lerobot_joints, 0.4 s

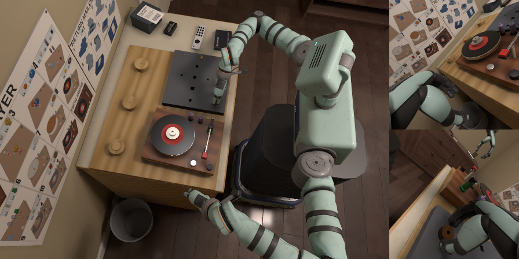R joints 63 62 -42 128 103 -77 20, 431 -93 60, 0 1 -100, 26 97 1, 34, tips 13 16 104, 20 63 105, 6 63 105. L joints 99 118 -82 122 125 -54 21, 457 358 163, -4 -13 -99, -94 33 0, 38, tips 12 -14 104, 18 -64 105, 3 -65 105. Torso joints 146. Base. Camera 488 503 1095, 2 -39 -92, -99 -15 4
{"right_j1.pos": 63.3, "right_j2.pos": 62.0, "right_j3.pos": -42.4, "right_j4.pos": 127.6, "right_j5.pos": 103.5, "right_j6.pos": -77.1, "right_j7.pos": 20.0, "right_grip.pos": 42, "right_thumb_x.pos": 12.6, "right_thumb_y.pos": 16.1, "right_thumb_z.pos": 104.4, "right_index_x.pos": 20.4, "right_index_y.pos": 63.0, "right_index_z.pos": 105.1, "right_middle_x.pos": 5.9, "right_middle_y.pos": 62.8, "right_middle_z.pos": 105.4, "left_j1.pos": 98.8, "left_j2.pos": 118.3, "left_j3.pos": -82.2, "left_j4.pos": 122.5, "left_j5.pos": 125.3, "left_j6.pos": -54.2, "left_j7.pos": 21.0, "left_grip.pos": 47, "left_thumb_x.pos": 12.2, "left_thumb_y.pos": -14.2, "left_thumb_z.pos": 104.4, "left_index_x.pos": 17.5, "left_index_y.pos": -64.4, "left_index_z.pos": 105.3, "left_middle_x.pos": 3.1, "left_middle_y.pos": -64.7, "left_middle_z.pos": 105.4, "t1.pos": 146.1, "forward.pos": 0.0, "left.pos": 0.0, "turn_left.pos": 0.0}

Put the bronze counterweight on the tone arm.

{"right_j1.pos": 62.6, "right_j2.pos": 61.8, "right_j3.pos": -42.6, "right_j4.pos": 127.5, "right_j5.pos": 102.6, "right_j6.pos": -76.8, "right_j7.pos": 19.7, "right_grip.pos": 41, "right_thumb_x.pos": 12.7, "right_thumb_y.pos": 17.5, "right_thumb_z.pos": 104.4, "right_index_x.pos": 20.3, "right_index_y.pos": 62.4, "right_index_z.pos": 105.4, "right_middle_x.pos": 5.4, "right_middle_y.pos": 61.3, "right_middle_z.pos": 105.5, "left_j1.pos": 98.8, "left_j2.pos": 118.3, "left_j3.pos": -82.3, "left_j4.pos": 122.5, "left_j5.pos": 125.3, "left_j6.pos": -54.1, "left_j7.pos": 21.0, "left_grip.pos": 47, "left_thumb_x.pos": 12.4, "left_thumb_y.pos": -14.2, "left_thumb_z.pos": 104.5, "left_index_x.pos": 17.5, "left_index_y.pos": -64.4, "left_index_z.pos": 105.3, "left_middle_x.pos": 3.1, "left_middle_y.pos": -64.8, "left_middle_z.pos": 105.4, "t1.pos": 146.3, "forward.pos": 0.0, "left.pos": 0.1, "turn_left.pos": 0.0}
